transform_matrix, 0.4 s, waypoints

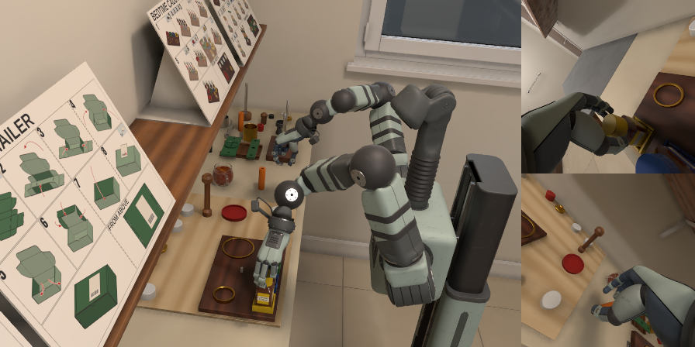R 401 -277 180, 0 1 -100, 99 -13 0, 15, tips 13 20 104, 13 58 105, 5 37 62, -8 34 55. L 394 183 120, -1 0 -100, -23 -97 0, 43, tips 13 -12 104, 20 -67 105, 5 -67 105, -9 -34 56. Base. Camera 321 1165 977, 9 -86 -51, -99 -14 6
right matrix: 0.130 0.991 -0.001 0.401 0.991 -0.130 0.006 -0.277 0.006 -0.002 -1.000 0.180; gripper: 0.015; thumb: 0.013 0.020 0.104; index: 0.013 0.058 0.105; middle: 0.005 0.037 0.062; ring: -0.008 0.034 0.055
left matrix: 0.973 -0.229 -0.007 0.394 -0.229 -0.973 0.003 0.183 -0.008 -0.001 -1.000 0.120; gripper: 0.043; thumb: 0.013 -0.012 0.104; index: 0.020 -0.067 0.105; middle: 0.005 -0.067 0.105; ring: -0.009 -0.034 0.056
base: 0.000 0.000 0.000

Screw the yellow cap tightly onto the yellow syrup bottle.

right matrix: 0.130 0.992 -0.001 0.401 0.991 -0.130 0.007 -0.277 0.007 -0.002 -1.000 0.181; thumb: 0.012 0.020 0.104; index: 0.012 0.058 0.105
left matrix: 0.904 0.427 -0.010 0.394 0.427 -0.904 -0.003 0.183 -0.011 -0.001 -1.000 0.120; gripper: 0.033; thumb: 0.013 -0.017 0.104; index: 0.020 -0.062 0.105; middle: 0.005 -0.062 0.105
